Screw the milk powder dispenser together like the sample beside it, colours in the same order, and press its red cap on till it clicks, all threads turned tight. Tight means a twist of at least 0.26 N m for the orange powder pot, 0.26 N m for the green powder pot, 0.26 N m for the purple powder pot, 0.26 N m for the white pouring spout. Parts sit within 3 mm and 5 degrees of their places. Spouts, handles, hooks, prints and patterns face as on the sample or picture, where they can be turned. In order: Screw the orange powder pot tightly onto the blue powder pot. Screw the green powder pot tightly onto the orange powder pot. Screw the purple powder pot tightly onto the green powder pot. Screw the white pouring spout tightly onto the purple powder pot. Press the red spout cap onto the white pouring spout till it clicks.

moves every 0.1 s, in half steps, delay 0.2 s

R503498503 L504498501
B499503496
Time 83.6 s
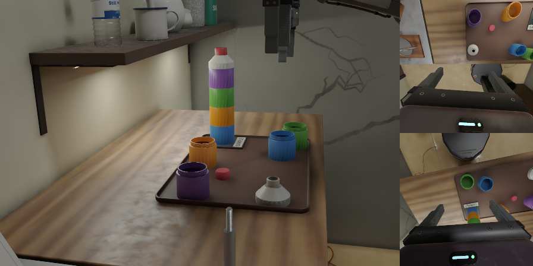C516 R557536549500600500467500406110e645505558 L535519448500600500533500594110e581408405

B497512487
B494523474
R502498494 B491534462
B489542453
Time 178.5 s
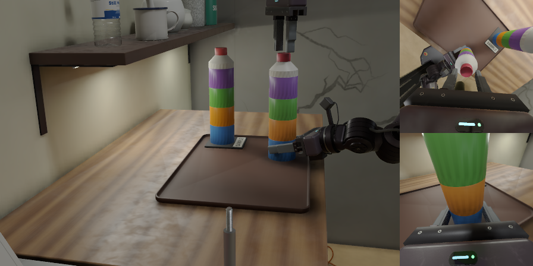C516 R548588527423528557559500580068e655538530 L552527524499600500464500593042e546434454

hold
L503498497500500500465
hold
hold
hold
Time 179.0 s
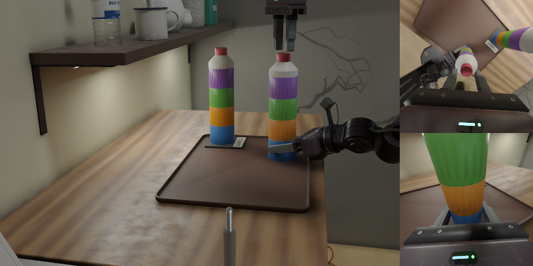C516 R548589527423528557559500580068e655538530 L551527524500600500464500593042e546434453

hold
hold
hold
hold
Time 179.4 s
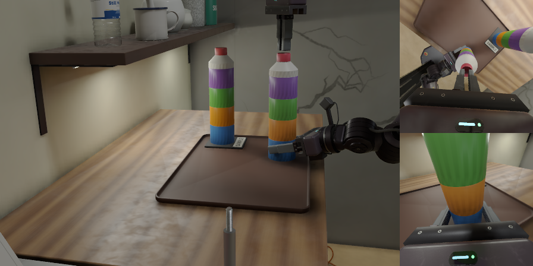C516 R548588527423528557559500580068e655538530 L551527524500600500464500593004e546434453

L503502500
L503506500
L503510500
L503510500
L503510500
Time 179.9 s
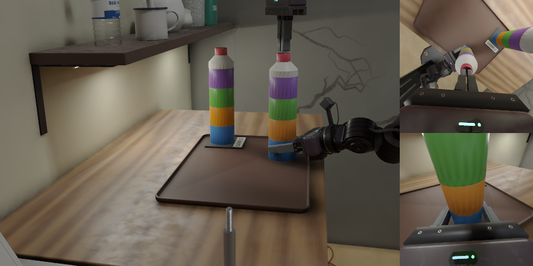C516 R548588527423528557559500580068e655538530 L551528524500600500464500593004e546435454

L503512497
L503514497
hold
hold
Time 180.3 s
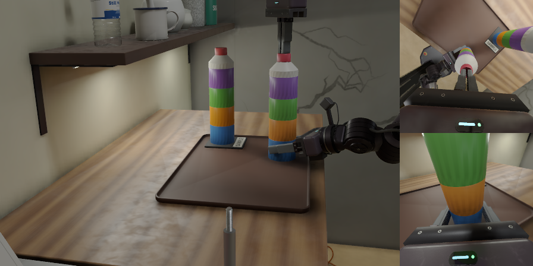C516 R548589527423527557559500581068e655538530 L552529525500600500464500593004e546435454

L500518497
L500524497
L500528497
L500532497
hold
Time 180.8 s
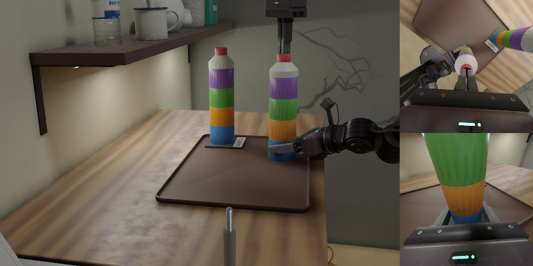C516 R548589527423527557559500581068e654538530 L552529525500600500464500593004e546435454

L500534497
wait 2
L500536497
L500538497
hold
L500540497
hold
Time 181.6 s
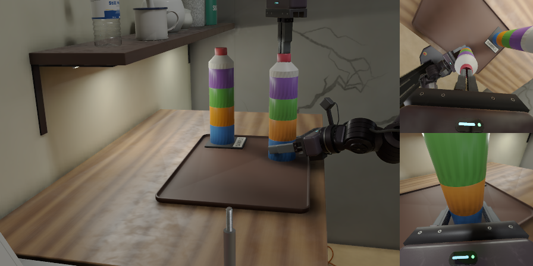C516 R548589527422527557559500581068e654538530 L552529525500600500464500593004e546436455

hold
L500526497
L501512496
L500496497
R501498498500500500519 L503484497500500500540
L504478498502500501540
R504500498 L505480497502500501540
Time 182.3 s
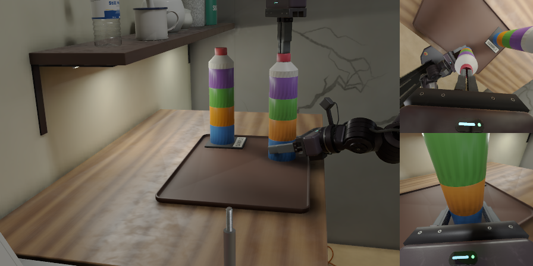C516 R548589527423528557559500580068e655538530 L551529525500600499464501593004e546435454

L505488497500500500540
L503496500500500500540
R503500500 L500500500500500500534
hold
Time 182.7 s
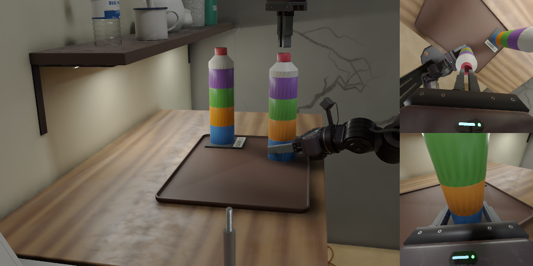C516 R548589527423527557559500581079e655538530 L552525524500600500464500593016e546433453

hold
hold
hold
L503498500
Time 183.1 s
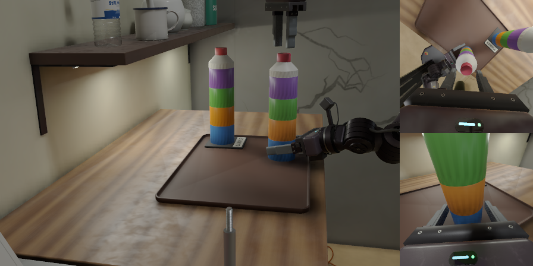C516 R548589527423528557559500581087e655538530 L551525524500600500464500593050e546434453

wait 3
R508494496 L504492495
R516488490 L505486491
R529480480 L508478475
R540470471 L507474457
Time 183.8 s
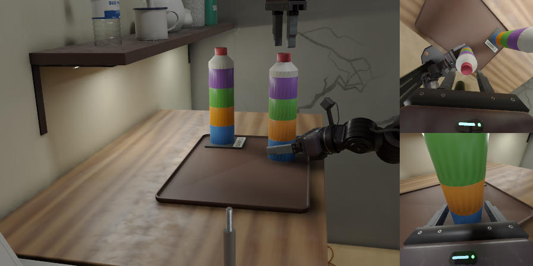C516 R549588527423528557559500581087e655538530 L551525524500600500464500593050e546433453

R550460461e527508499 L510474441
R556452458e544516484 L512478435
R554450459e554518475 L509486448
R552452465e553516471 L507492467
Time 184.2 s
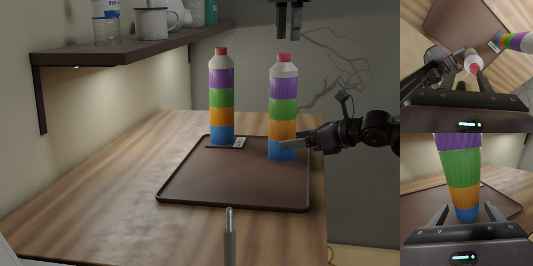C516 R557582521422528557559500581087e660539531 L553520516500600500464500593050e545430444

R539464475e544512472 L504496485
R524476486e532508477
R512488495e516504487 L502500501
hold
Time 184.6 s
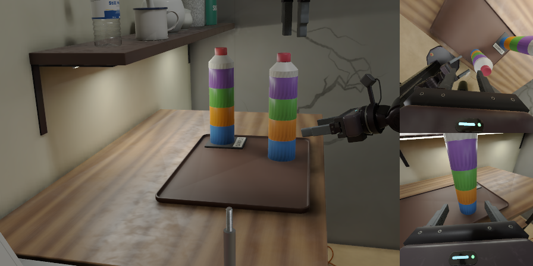C516 R567573513423528557559500581087e671543525 L554518508500600500464500593050e544430436

hold
hold
hold
hold
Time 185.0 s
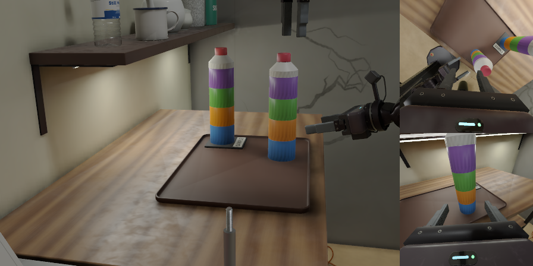C516 R569571512423528557559500580087e673543523 L554518508500600500464500593050e544430436

hold
hold
hold
hold
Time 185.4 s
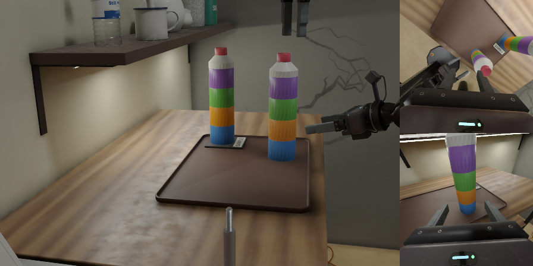C516 R569571512423528557559500580087e673543523 L554518508500600500464500593050e544430436

hold
hold
hold
hold
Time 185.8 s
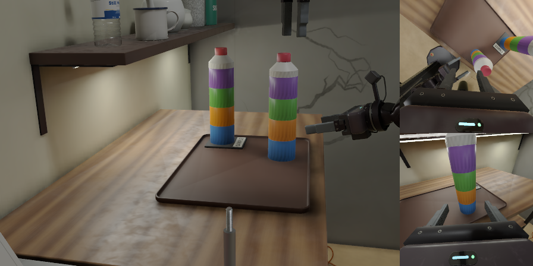C516 R569571512423528557559500580087e673543523 L554518508500600500464500593050e544430436

done
